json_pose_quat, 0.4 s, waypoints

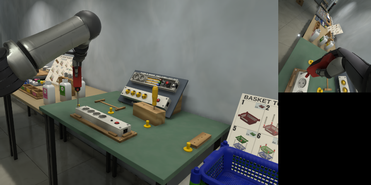R 563 65 238, 0 6 -100, 65 76 5, 37, tips 12 18 105, 17 69 106, 2 66 106, -12 66 102. Base. Camera -215 -688 433, 87 43 -26, 45 -89 5
{"arm": {"position": [0.563, 0.065, 0.238], "rotation": [0.011, -0.348, -0.937, -0.029], "gripper": 0.037, "thumb": [0.012, 0.018, 0.105], "index": [0.017, 0.069, 0.106], "middle": [0.002, 0.066, 0.106], "ring": [-0.012, 0.066, 0.102]}, "base": [0.000, 0.000, 0.000]}

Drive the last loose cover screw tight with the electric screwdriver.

{"arm": {"position": [0.563, 0.065, 0.231], "rotation": [0.015, -0.348, -0.937, -0.026], "gripper": 0.022, "thumb": [0.010, 0.042, 0.098], "index": [0.017, 0.066, 0.106], "middle": [0.004, 0.048, 0.100], "ring": [-0.011, 0.063, 0.102]}}
